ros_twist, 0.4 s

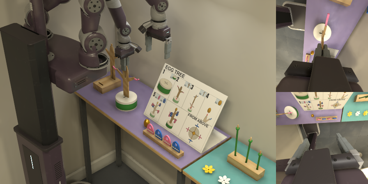R 303 -335 1265, 0 0 -100, 0 -100 0, 94. L 416 -24 1022, 0 0 -100, 100 -6 0, 9. Base. Camera -990 -1382 2130, 62 56 -54, 67 -74 0

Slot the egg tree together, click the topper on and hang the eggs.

right_twist: {linear: {x: 0.000, y: 0.000, z: 0.000}, angular: {x: 0.00, y: 0.00, z: 0.00}}
right_gripper: {position: 0.094}
left_twist: {linear: {x: -0.001, y: 0.000, z: -0.025}, angular: {x: 0.00, y: 0.00, z: 0.00}}
left_gripper: {position: 0.000}
cmd_vel: {linear: {x: 0.000, y: 0.000}, angular: {z: 0.000}}
